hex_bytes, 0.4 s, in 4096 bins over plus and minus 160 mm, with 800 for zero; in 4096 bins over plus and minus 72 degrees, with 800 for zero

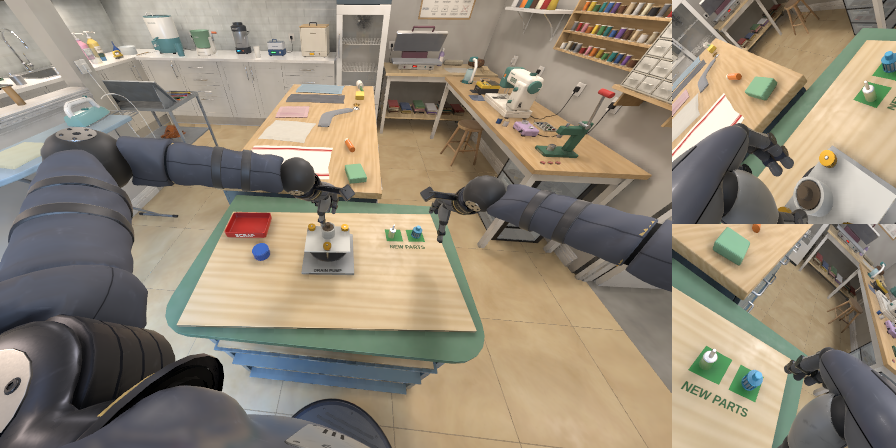R 300 478 467, 0 100 0, 14 0 99, 96, tips 15 -12 123, 21 106 124, 4 106 125, -13 107 122, -28 104 102. L -26 448 471, 0 100 0, -36 0 -93, 43, tips 15 -17 125, 24 -75 126, 6 -75 126, -10 -40 66, -21 -39 60. Base. Head 22 46. Camera 646, 0 72 70, 100 0 0

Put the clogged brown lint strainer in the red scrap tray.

800800800800800800000800800800800800800800800800800800800800800800800800800800800800C9D80D7417DB7F38727E780087C7DA8018017E77FC7FE7E6800800800800800
